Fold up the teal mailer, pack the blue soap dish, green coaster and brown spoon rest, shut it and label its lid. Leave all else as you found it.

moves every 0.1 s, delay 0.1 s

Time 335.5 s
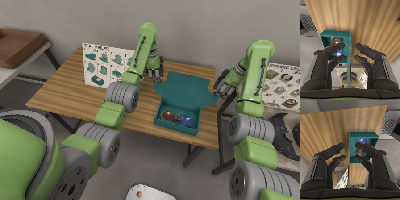C553 R586646376480598505470499404026t519479647i518521646m482521646r482480647e574605302 L509646400520598494525501597026t518520646i518479647m482479646r482521647e475599331

R496528505497501501500 L507529502497500501500
R497518501 L504518500
hold
R499498497
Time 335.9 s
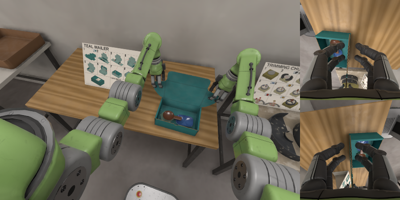C553 R584656377478598501469495405026t519479647i518521646m482521646r482479647e573605302 L512656400519598490526505596026t518520646i518479647m482479646r482521647e477600332

Rt500503500i500498500m500498500r500503500 Lt500498500i500503500m500502500r500497500
Rt500506500i500496500m500495500r500505500 Lt500496500i500505500m500505500r500495500
Ri500496500r500505500 Lt500496500i500505500r500495500
Rt500506500i500496500m500495500r500505500 Lt500496500i500505500m500505500r500495500
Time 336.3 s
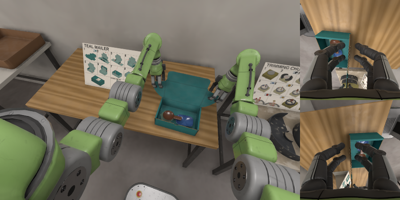C553 R585656377479598502469495405020t519483647i518519646m482518647r482483647e573605303 L512655401519598491526504597020t518518646i518482647m482482647r482518647e477600333

Rt500506500i500496500m500495500r500505500 Lt500496500i500505500m500505500r500495500
Rt500506500i500496500m500495500r500505500 Lt500496500i500505500m500505500r500495500
Rt500506500i500496500m500495500r500506500 Lt500496500i500505500m500505500r500494500
Rt500506500i500496500m500495500r500506500 Lt500496500i500505500m500505500r500494500
